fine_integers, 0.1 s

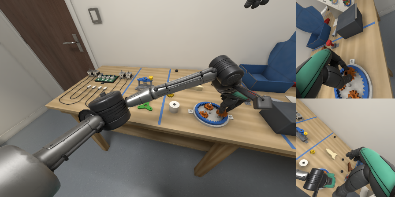R 520 -142 388, 0 1 -100, 99 16 1, 96, tips 15 -12 123, 21 106 124, 4 106 125, -13 107 122, -28 104 102. L 540 -191 63, 9 4 -100, -48 88 0, 4, tips 15 -34 124, 15 -61 125, 7 -44 66, -10 -42 58, -21 -41 53. Base. Camera 205 23 384, 72 23 -66, 25 -97 -7
52041,-14156,38763,-20394,-23890,-112,9600,1496,-1203,12307,2111,10564,12424,395,10632,12533,-1254,10667,12163,-2814,10436,10223,53995,-19059,6278,-7570,29505,335,353,1516,-3417,12407,1545,-6132,12490,680,-4409,6589,-994,-4214,5834,-2127,-4083,5302,0,0,0

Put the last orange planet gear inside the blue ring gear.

52053,-14145,38746,-20395,-23889,-110,9600,1492,-1201,12307,2113,10562,12425,393,10631,12533,-1256,10666,12164,-2815,10434,10224,53952,-19058,6252,-7653,28711,555,0,1543,-3809,12309,1556,-5753,12381,675,-4430,6555,-1007,-4216,5825,-2081,-4082,5317,2,1,3
